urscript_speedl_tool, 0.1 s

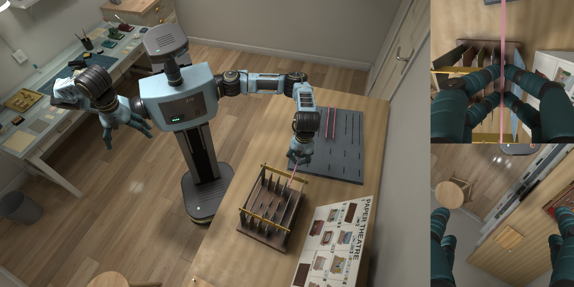R -358 593 509, 0 100 0, 97 0 25, 112, tips 19 -66 131, 19 66 131, -19 66 131, -19 -66 131. L 220 865 553, 1 100 0, 89 -1 -45, 0, tips 19 7 130, 19 -7 131, -19 -7 130, -19 7 130. Base. Camera 1162, -10 79 60, 99 13 0

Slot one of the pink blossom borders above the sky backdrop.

speedl(in_tool([-0.001, -0.003, 0.000, 0.00, 0.00, 0.00]), a=5) # right
rq_move(0) # right
set_thumb([0.000, 0.000, 0.000]) # right
set_index([0.000, 0.000, 0.000]) # right
set_middle([0.000, 0.000, 0.000]) # right
set_ring([0.000, 0.000, 0.000]) # right
speedl(in_tool([-0.237, -0.007, 0.017, 0.00, -0.01, 0.03]), a=5) # left
rq_move(255) # left
set_thumb([0.000, 0.000, 0.000]) # left
set_index([0.000, 0.000, 0.000]) # left
set_middle([0.000, 0.000, 0.000]) # left
set_ring([0.000, 0.000, 0.000]) # left
set_base([0.000, 0.000, 0.00])
